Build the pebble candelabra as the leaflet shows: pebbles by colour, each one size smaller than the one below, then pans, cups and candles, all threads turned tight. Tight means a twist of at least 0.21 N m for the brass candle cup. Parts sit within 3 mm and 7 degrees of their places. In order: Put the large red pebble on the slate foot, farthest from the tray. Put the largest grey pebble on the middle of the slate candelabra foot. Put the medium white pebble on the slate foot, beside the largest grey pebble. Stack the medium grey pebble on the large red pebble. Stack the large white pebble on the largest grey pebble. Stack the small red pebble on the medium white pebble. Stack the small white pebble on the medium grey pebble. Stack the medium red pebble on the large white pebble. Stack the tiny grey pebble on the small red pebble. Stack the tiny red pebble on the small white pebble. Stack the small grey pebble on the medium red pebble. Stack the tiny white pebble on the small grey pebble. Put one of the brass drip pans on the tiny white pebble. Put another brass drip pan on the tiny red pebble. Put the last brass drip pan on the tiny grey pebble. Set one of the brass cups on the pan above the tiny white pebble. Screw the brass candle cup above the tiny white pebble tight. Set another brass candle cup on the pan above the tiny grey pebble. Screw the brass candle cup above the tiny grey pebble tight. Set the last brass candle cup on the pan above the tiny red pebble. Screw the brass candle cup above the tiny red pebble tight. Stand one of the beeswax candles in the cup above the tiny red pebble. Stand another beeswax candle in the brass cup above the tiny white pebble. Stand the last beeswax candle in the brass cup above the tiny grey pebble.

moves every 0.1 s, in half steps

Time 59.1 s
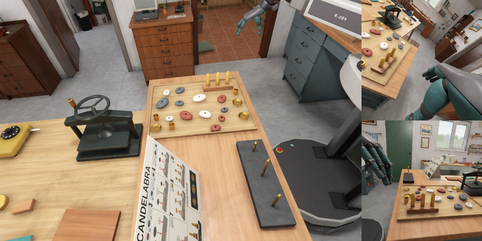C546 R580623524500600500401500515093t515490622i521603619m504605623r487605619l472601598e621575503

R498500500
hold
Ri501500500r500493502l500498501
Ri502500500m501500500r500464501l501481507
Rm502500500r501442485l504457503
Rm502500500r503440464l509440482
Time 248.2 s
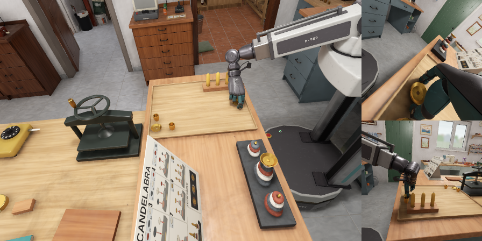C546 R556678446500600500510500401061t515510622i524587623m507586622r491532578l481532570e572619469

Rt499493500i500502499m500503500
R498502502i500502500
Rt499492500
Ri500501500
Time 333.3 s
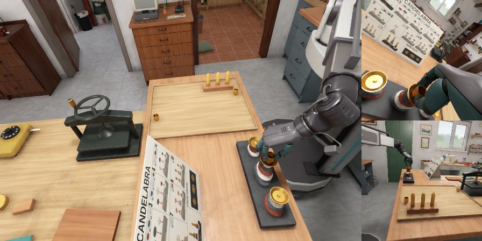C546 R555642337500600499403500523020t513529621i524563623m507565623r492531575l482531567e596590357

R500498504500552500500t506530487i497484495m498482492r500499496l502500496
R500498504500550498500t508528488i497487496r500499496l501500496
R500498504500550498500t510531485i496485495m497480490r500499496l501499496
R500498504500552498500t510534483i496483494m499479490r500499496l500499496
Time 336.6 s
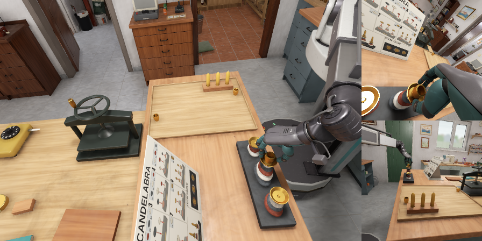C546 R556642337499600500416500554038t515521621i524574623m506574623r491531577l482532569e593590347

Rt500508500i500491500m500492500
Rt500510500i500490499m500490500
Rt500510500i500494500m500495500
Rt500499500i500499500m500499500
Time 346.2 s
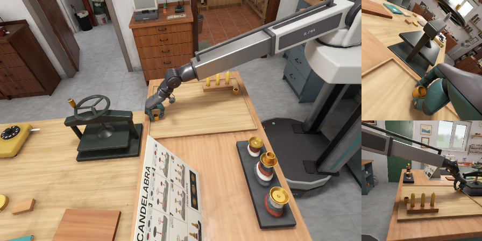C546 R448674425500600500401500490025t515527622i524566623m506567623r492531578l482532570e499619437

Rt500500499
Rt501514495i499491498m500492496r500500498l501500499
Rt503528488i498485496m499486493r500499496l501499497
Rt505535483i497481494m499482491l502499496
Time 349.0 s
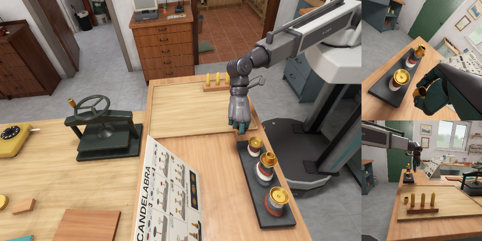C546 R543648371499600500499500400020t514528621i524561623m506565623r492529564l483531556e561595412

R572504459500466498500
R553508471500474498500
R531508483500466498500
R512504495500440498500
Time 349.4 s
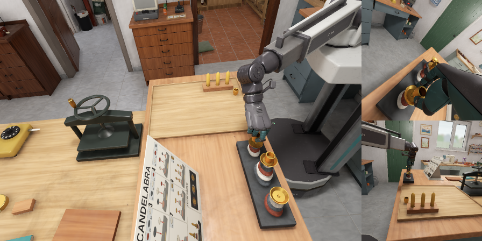C546 R555649365499600500523501403020t514528621i524561623m506565623r492529564l483531556e565596405

R500500498500420498500
R496500500500414498500
R496500502500414498500
R498500502500414498500
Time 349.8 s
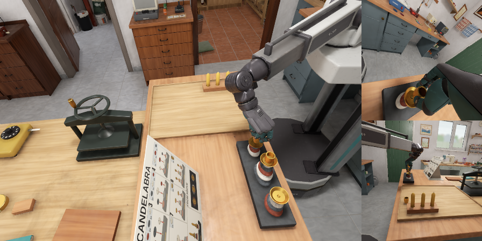C546 R555649364499600500574501433020t514528621i524561623m506565623r492529564l483531556e553596395

R498498500500414498500
R496498500502412498500t504521493
R496500500502424498500
R498500502502446500500
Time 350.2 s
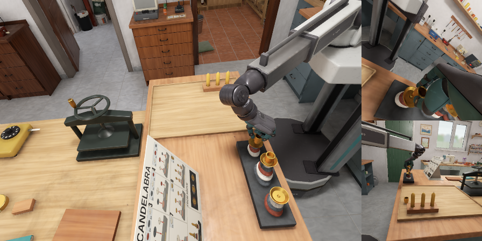C546 R555649364500600499599500487020t515528622i524561623m506565623r492529564l483531556e546597380

R500498502502468500500
R498498502
Rt502520493m500490496
R498500502500500500500
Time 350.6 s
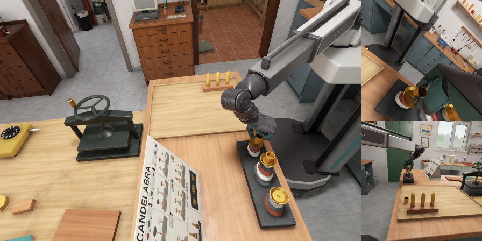C546 R555649364500600500600500501020t515528622i524561623m506565623r492529564l483531556e546597376

hold
hold
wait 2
R498506508
R497514512
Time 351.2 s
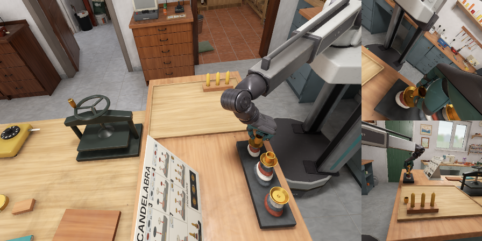C546 R555650364500600500600500501020t515528622i524561623m506565623r492529564l483531556e546597376

R498518510
R498516504
R498512502
hold
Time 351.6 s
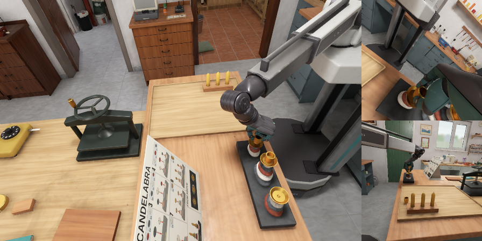C546 R555652365500600500600500501019t515528622i524561622m506565622r492529564l483531556e546599377

Rt503521492
hold
hold
R498504504500506500500t502522492i498491498m500489496
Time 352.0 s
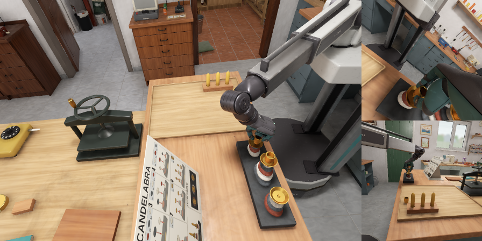C546 R555652365500600500600500501019t515529621i524561622m506565622r492529564l483531556e546599377

R498500502500512500500i498490497
R496500502500522500500t502523491m500488495
R496502502500530500500
R500502502500534500500
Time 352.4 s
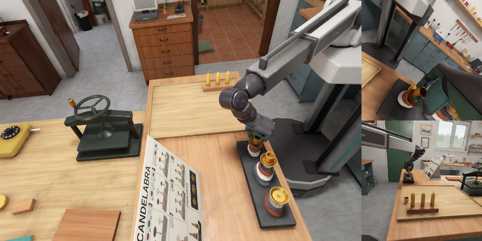C546 R555652365500600500599500487019t515529621i523561622m506565623r492529564l483531556e546599381

R502498500498536500500t503525490i498488497m500486495
R502498500498536500500t503526490
R502498502498534500500
R500498504498534500500t503523491i498490497m500487495
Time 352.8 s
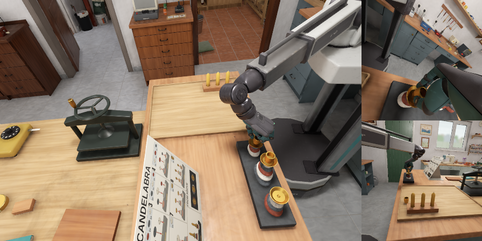C546 R555652365500600500592500461019t515529622i523560622m506565623r492529564l483531556e548599387

R500498504498534500500t502520493i499493498m500490496
R498498504500534500500t502518494i499494498m499491496
R498498504500534500500t502516495i499495499m499492497
R498498502498534500500t502514496i499496499m500492497
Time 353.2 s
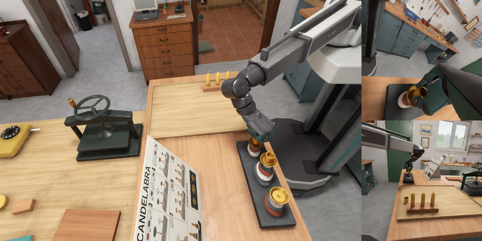C546 R555652365500600500581500442019t515528622i524560622m506566623r492529564l483531556e551599394

R498500500498532500500m500492497
R498500500500526500500t502515495i499495499
R500500500500518500500t502516495
Rt502517495m500491497
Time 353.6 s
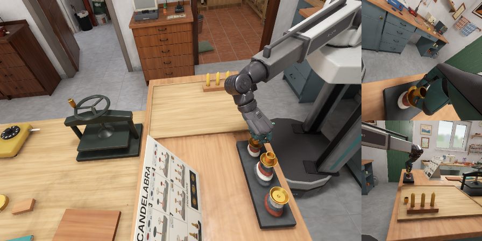C546 R555652365500600500566500425020t515528622i524561622m506566623r492529564l483531556e554599397

R500502502t502518494i499494499
R500504502m500490496
R500504502
Rt501517494m499492497
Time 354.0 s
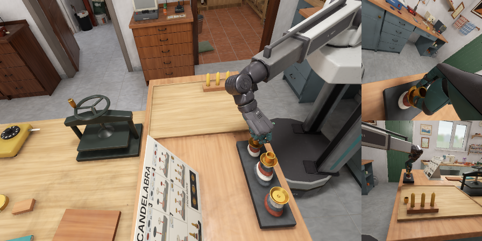C546 R556653365500600500566500425020t515528622i524560622m507565622r492529564l483531556e555599398

hold
R498502502500502500500
hold
R498502500500500500500
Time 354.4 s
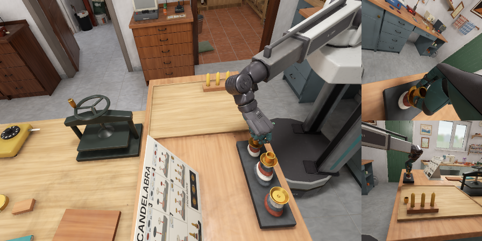C546 R556653365500600500565500424020t515528622i524560622m506565622r492529564l483531556e555600398

R498502500500502500500t502518494
R498502500500518500500
R498502500500540500500
R498502498500570500500
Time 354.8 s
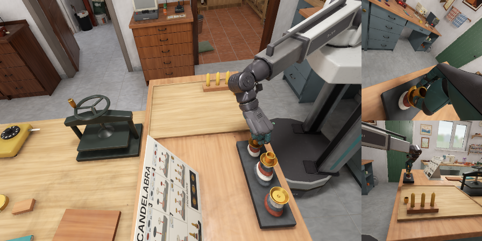C546 R556653364500600500549500413020t516528622i524560622m506564622r492529564l483531556e557599400

R498502498500594500500t501519493
R498500498500604500500
R498500498500604500500
R496500500498604502500t501520493
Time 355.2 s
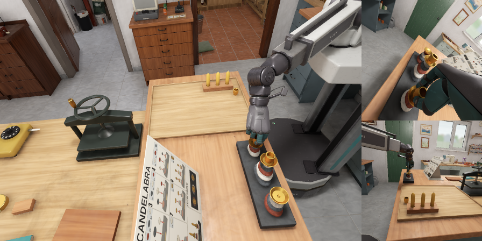C546 R556653364501600501477501403019t515528622i524560622m506565622r492529564l483531556e575599406

R496500500498604502500m500492497
R496500500500604502500
R496500500500602502500i498494498m500491497
R496500500500600502500
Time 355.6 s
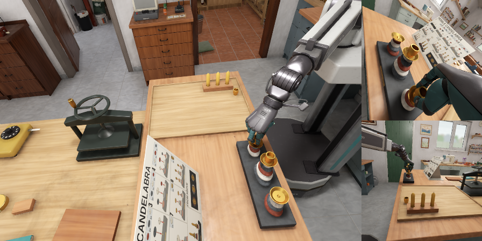C546 R555653363501600500416501445019t514529621i523560622m506566623r492529564l483531556e591599401

R494500500500604502500
R494500502502604500500t504525490i499490497m500487495
R494500504502604500500t505528488i498489497m500486494
R494500504502604500500i498488497m499485494
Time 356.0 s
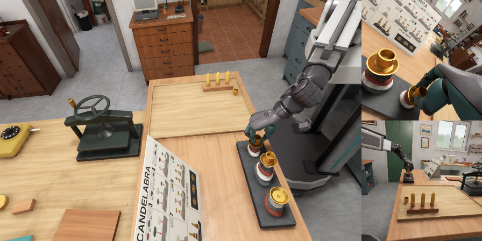C546 R554653363501600499402501518019t515529621i523560622m507565622r492529564l483531556e596599385

R494500504502606500500
R496500506502606500500t504527489
R498500506502606498500t503523491i499491498m500488496
R498500506502606498500t502520492i499493498m500490496
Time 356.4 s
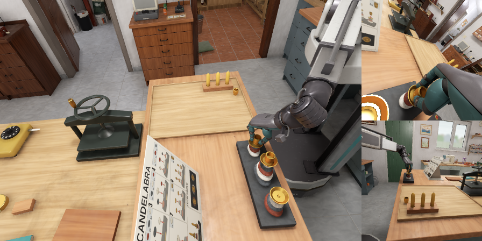C546 R553653364499600499442501581019t515529622i524560622m506565623r492529564l483531556e589599367

R498500506502602498500t502518494i499495499m500491497
R500500506500588498500t502515495i499496499m500492497
R500498506500568496500t502514496i499497499m500493498
R500498504500538496500t502513496
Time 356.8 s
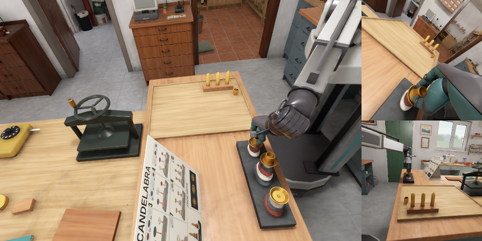C546 R553653365499600499492501600020t515528622i524560622m506565623r492529564l483531556e575599358

R500500502500514498500t501514495
Rt501515495i499495499m500492497
Rt501517494i498494499
Rt501514496i499495499r500500499
R500500502500498500500t500505498i500498499m500497499
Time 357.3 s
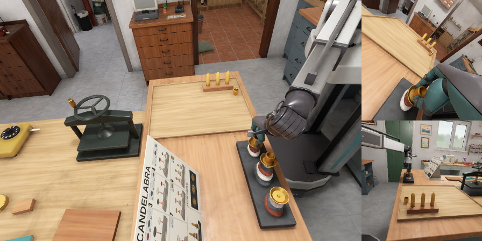C546 R553653365500600500499500600020t515528622i524561623m506566623r492529564l483531556e573600357

R500500502500496500500t500499500i501500500m500501500r499500500
R500500502500490500500i500501500r499500500
R498500502500484498500i499501500m500501500r500500499
R498500502500470500500t500499500i499502500m500501500r500500499
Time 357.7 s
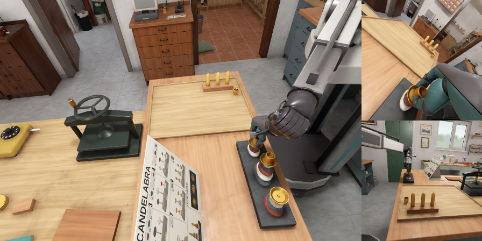C546 R553653365500600500490500599023t516526622i524562623m506567623r492529565l483531556e574600357

R500500502500452500500t499498500i500503500m500503500
R500498502500428500500t499494500i500508500m500507500r500500503l500500502
R500498504498408500500t499492500i500511500l500499506
R500498504498398502500t500495500r500502509l500500506
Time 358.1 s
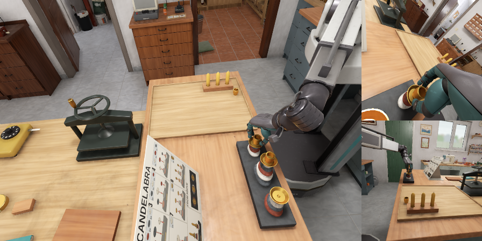C546 R554653365501600500439501579038t515520622i524572623m506574623r492529568l482530560e585599364

R500498504500396502500t500499500i500504500m500501500l500501509
R498500502500396502500t500502500r499501506
R498500502498394502500r499501505l500502507
R500498502498396502500l500501504
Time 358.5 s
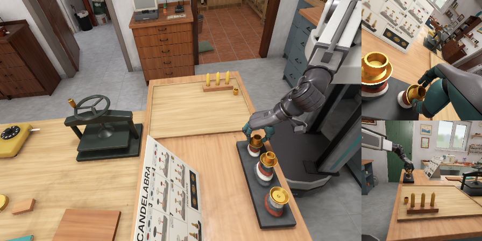C546 R554653365501600501403501524038t515521622i524574623m506574623r491531576l482532568e595599381

R500498504498396502500
R498498502498396502500l500500502
R498498502498396500500
R498498504498398500500
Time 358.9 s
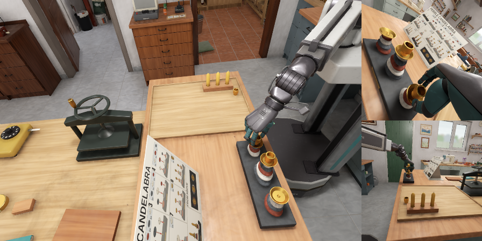C546 R554653364501600502413502451038t515521622i524574623m506574623r491531578l482532570e593599399

R496496504496400502500
R496496502496400500500
R496498502498398500500
R496498502498398500500
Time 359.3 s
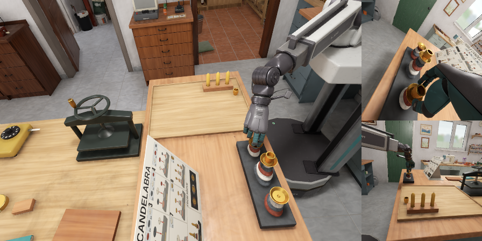C546 R554653364499600501478501403038t515521622i524574623m506574623r491531579l482532570e579599407

R498498500496396498500
R498498500498394498500
R498500502500396498500
R500500500500396498500
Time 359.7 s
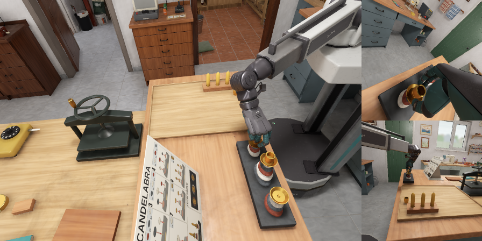C546 R554653364499600500543501410038t515521622i524574623m506574623r491531579l482532570e560599402

R500500500500396498500
R498498502500396498500
R498498502500398498500
R500498502502412498500
